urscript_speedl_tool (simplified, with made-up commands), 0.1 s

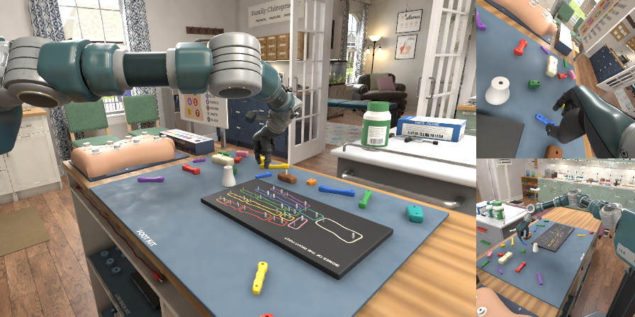R 70 301 908, 0 100 0, -42 0 91, 17, tips 15 25 124, 16 69 126, 6 44 74, -10 40 66, -21 39 60. Base. Camera 362, -1 30 95, 100 4 0

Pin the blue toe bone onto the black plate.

speedl(in_tool([-0.002, 0.000, 0.036, 0.00, 0.01, 0.04]), a=5)
rq_move(213)
set_thumb([-0.001, 0.024, -0.003])
set_index([-0.004, -0.027, 0.000])
set_middle([0.000, 0.000, 0.000])
set_ring([0.000, 0.000, 0.000])
set_little([0.000, 0.000, 0.000])
set_base([0.000, 0.000, 0.00])
